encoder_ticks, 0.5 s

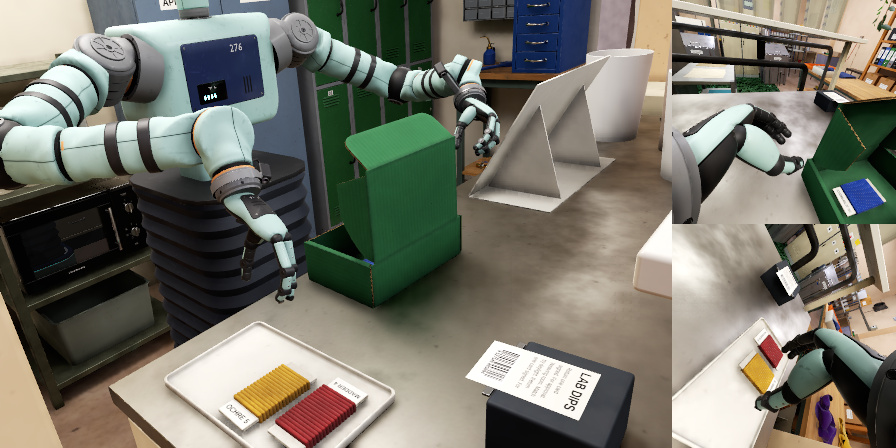R joints 50 64 -51 107 68 -93 78, 516 -302 129, -2 -24 -97, 100 -3 -1, 69, tips 13 -2 105, 18 81 106, 3 80 105. L joints 29 56 -22 101 96 -53 58, 519 201 182, -1 -79 -62, -100 -1 2, 30, tips 13 -18 105, 18 -61 105, 4 -60 105. Torso joints 372. Base. Camera 1008 -653 456, -65 65 -39, 73 68 -9
2616,2771,1470,3267,2816,991,2941,69,13,-2,105,18,81,106,3,80,105,2380,2680,1796,3198,3135,1449,2709,30,13,-18,105,18,-61,105,4,-60,105,372,0,0,2048

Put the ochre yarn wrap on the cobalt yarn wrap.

2615,2756,1486,3078,2782,1160,2739,70,13,-2,105,18,80,106,3,81,105,2378,2681,1797,3200,3135,1449,2709,31,13,-17,105,18,-61,105,4,-60,105,372,0,0,2048
